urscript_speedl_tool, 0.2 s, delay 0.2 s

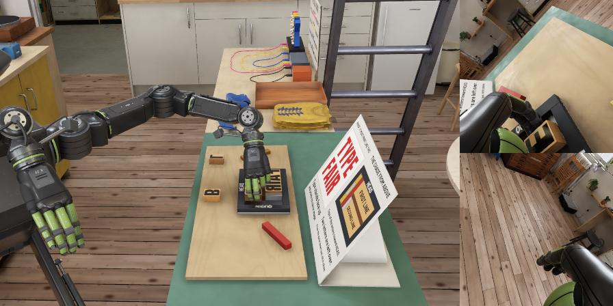R -343 562 751, 0 100 0, 65 0 -76, 96, tips 15 -12 123, 21 106 124, 4 106 125, -13 107 122, -28 104 102. L 50 777 1197, 12 99 0, 3 -1 100, 27, tips 16 -26 124, 24 -68 125, 6 -68 125, -10 -43 56, -22 -42 51. Base. Camera 828, -1 47 88, 100 3 0

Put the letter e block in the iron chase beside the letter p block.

speedl(in_tool([0.000, 0.000, 0.000, 0.00, 0.00, 0.00]), a=5) # right
rq_move(0) # right
set_thumb([0.000, 0.000, 0.000]) # right
set_index([0.000, 0.000, 0.000]) # right
set_middle([0.000, 0.000, 0.000]) # right
set_ring([0.000, 0.000, 0.000]) # right
set_little([0.000, 0.000, 0.000]) # right
speedl(in_tool([0.008, 0.002, 0.016, -0.02, -0.09, 0.00]), a=5) # left
rq_move(222) # left
set_thumb([0.000, 0.000, 0.000]) # left
set_index([0.000, 0.000, 0.000]) # left
set_middle([0.000, 0.000, 0.000]) # left
set_ring([0.000, 0.000, 0.000]) # left
set_little([0.000, 0.000, 0.000]) # left
set_base([0.000, 0.000, 0.00])
